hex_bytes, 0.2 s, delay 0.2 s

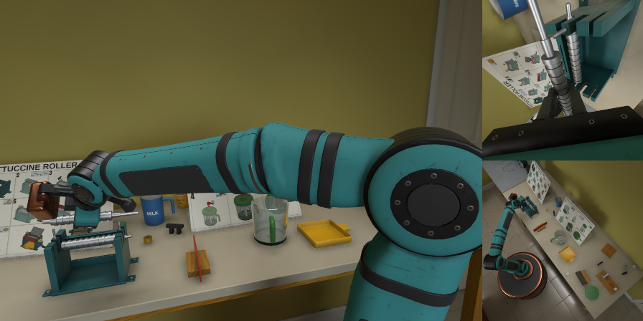R -410 291 678, -55 62 56, 15 74 -66, 24. Base. Camera 472, -1 23 97, 100 3 0

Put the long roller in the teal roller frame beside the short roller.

8118438328198217EAFFF800800800
